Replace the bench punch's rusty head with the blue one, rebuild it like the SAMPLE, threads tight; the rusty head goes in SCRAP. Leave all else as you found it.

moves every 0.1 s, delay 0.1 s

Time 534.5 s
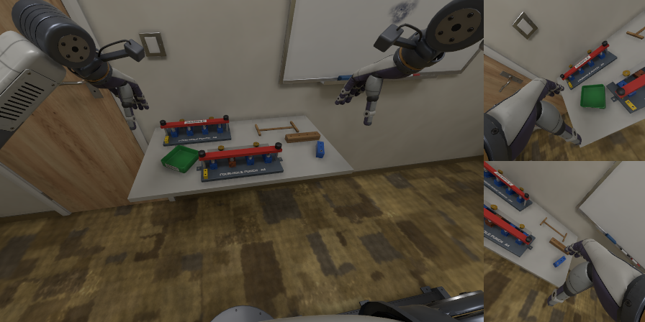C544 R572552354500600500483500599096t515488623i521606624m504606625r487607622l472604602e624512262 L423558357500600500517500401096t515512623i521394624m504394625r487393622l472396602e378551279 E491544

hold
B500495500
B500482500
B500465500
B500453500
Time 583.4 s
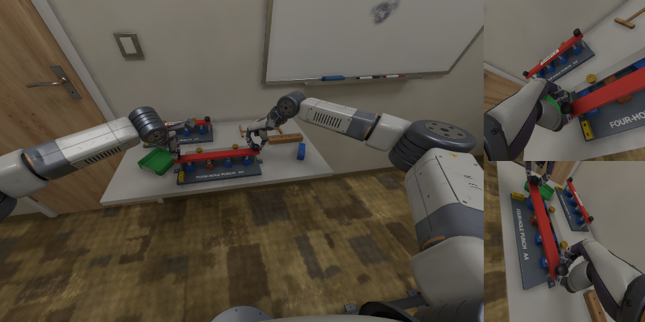C544 R512606381500600499413501548020t515528624i524564625m506563625r490543556l478542551e594556316 L434606368500600501535501406019t514470624i524436625m506437625r490457556l478458551e382559283 E491544

R499499501500452500500t501521494i498489497m500491497 L500499501499451501500t503481494i498509497m500508497
R499499500500449501500t500522493 L500498501499448501500e540500528
R499499500500446500500i498488496m500491496 L500499501499446500500t504480493e544495528
R499500500500448500500t499516495i499491497m500493497 L499499500499448500500t504482494m500507497e543483525
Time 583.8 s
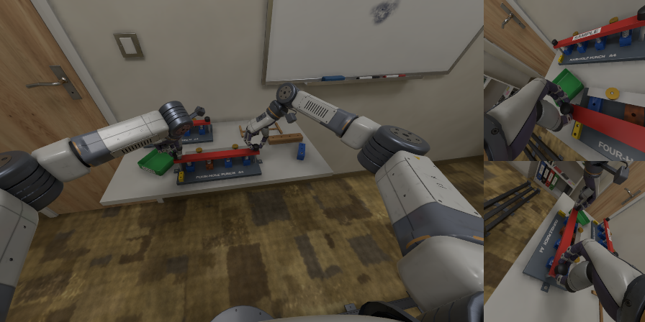C544 R511606381500600500401500483019t516529624i524564625m506563625r490543556l478542551e582562321 L434606368500600501587500450019t513470624i523436625m506437625r490457556l478458551e395559293 E491544

R499499500500462500500t500507498i499496499m500497499 L499498500499462501500t502492498i500503499m500503499e533482518
R499499499500482499500t500499500i500501500m500501500 L499498500499481501500t500501500i500499500m500499500e517487509
R500499499500494499500t500497500i500503500m500503500 Lt500503500i500497500m500497500
R500498499t499496500i500505500m500505500e497498500 L500497499499498500500t501504500i500495500m500495500e503491501
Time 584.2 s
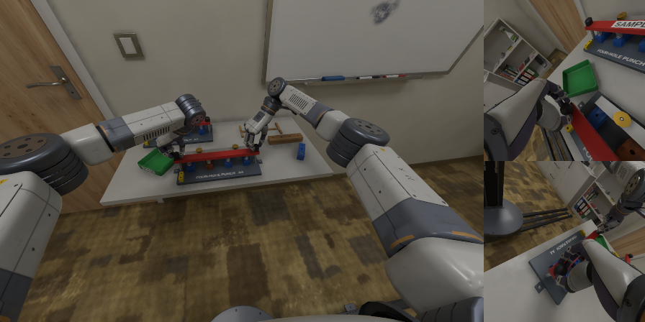C544 R511606381499600500418500443022t517527624i524565626m506564625r490543556l478542551e564561326 L434606368500600501600500491022t513473624i523435625m505436625r490457556l478458551e407555300 E491544

Rt499494500i499507500m500508500r500499504l500499503 L500498499t502505500i500494500m500493500r500500503l501502502e503489501
R500498500500501499500t499496500i500505500m500506500 L500498500499501500500t502505500r500501504l500501503e500489499
R500498500500517499500i500502500m500503500r500497504l501498506 L500499500500517500500t501502500m501497500r500502507l501502506e487486493
R500499500500537499500r500499505l500499503 L500499500500537500500l500501504
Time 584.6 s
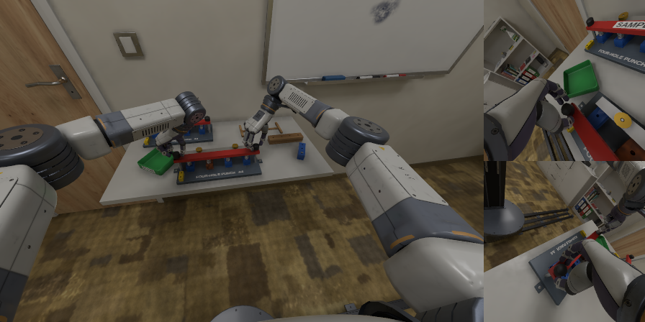C544 R511605381500600500417500444035t516522624i524572625m506572625r490542559l478541554e563560326 L434605368500600500599500489035t515478624i523429625m506429625r490458559l478459554e408550300 E491544

R502500499500550500500r500499505l500500503 L500500498499550500500r500500503
R501499499500554501500r500500504l500500502e558499480 L500499499499553500500r500500502l500500502
R500500499500554501500 L499500499500553500500r500500502
R499500499500549501500r500500501 L499500500500548500500
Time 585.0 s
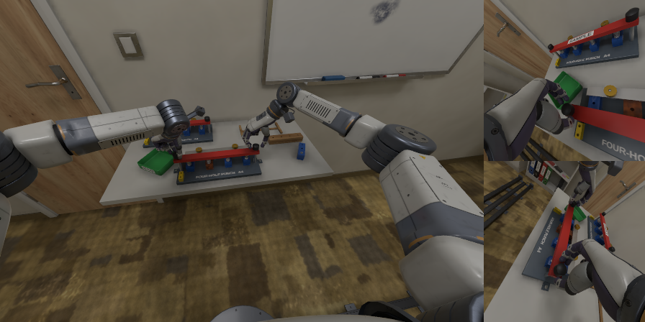C544 R511605381501600500400501509035t515522624i524572625m506572625r490540565l478540558e584561321 L433605368499600500570500429035t515478624i523429625m506428625r490459564l478461558e394547293 E491544

R499500499500545501500l501500501 L499500500500545499500r500500502l501500501
R500500500500543501500 L500500500500543499500
R500500500500543500500 L500501500500543499500
R500500500500543500500l500499501 L500501500500543500500
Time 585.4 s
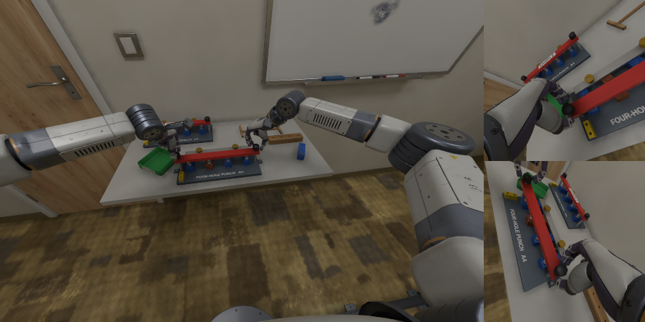C544 R511605381500600499426501567035t515522624i524572625m506572625r490540566l479540559e595557316 L434605368499600500513500401035t515478624i523429625m506428625r490459566l479461559e382548282 E491544

R499500500500543500500 L499500501500542499500e489504488
R500500501500542500500 L499501501500541499500
R500501501500542500500 L499501501500541499500
R500501501500542500500 L500501500500542500500
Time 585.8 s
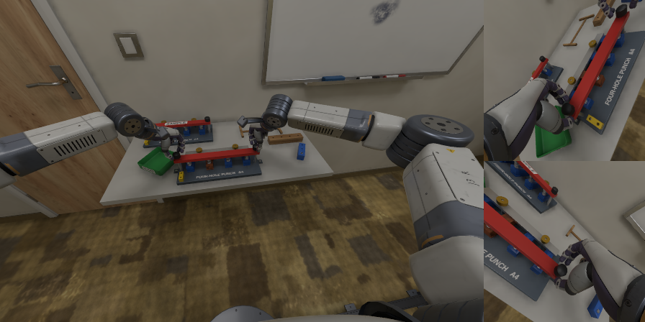C544 R512605381500600499476501597035t515522624i524572625m506572625r490540566l479539560e592553317 L434605368500600500455500411035t515478624i523429625m506428625r490459566l479461559e377551278 E491544

R499501500500542500500 L500500501501542500500e510525510
R499500500500545500500 L500501501500545500500e519531517
R500501500500551499500 L500503500500551500500e531527527
R500502500499556499500t500505500i500495500m500495500 L500502500500556500500t500495500i501508500m500504500
